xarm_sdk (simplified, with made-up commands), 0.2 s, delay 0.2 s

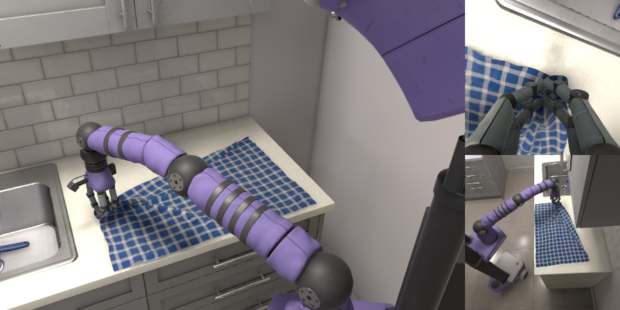R 667 -344 965, 2 -1 -100, 79 -61 2, 0, tips 19 -3 147, 18 7 148, -18 9 149, -18 -7 149. Camera 168 629 1860, 10 -82 -57, -99 -12 0
arm.set_servo_cartesian([666.5, -343.6, 964.8, 178.9, -0.1, 52.3])
arm.set_gripper_position(0)
arm.move_thumb(18.9, -2.7, 147.4)
arm.move_index(18.4, 7.3, 148.0)
arm.move_middle(-18.4, 8.7, 148.5)
arm.move_ring(-18.4, -7.4, 148.7)

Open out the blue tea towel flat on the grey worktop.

arm.set_servo_cartesian([669.2, -345.9, 976.1, 177.8, -0.1, 52.0])
arm.move_thumb(18.8, 13.0, 138.9)
arm.move_index(18.4, -16.4, 135.3)
arm.move_middle(-18.4, -17.1, 134.6)
arm.move_ring(-18.4, 18.3, 134.8)
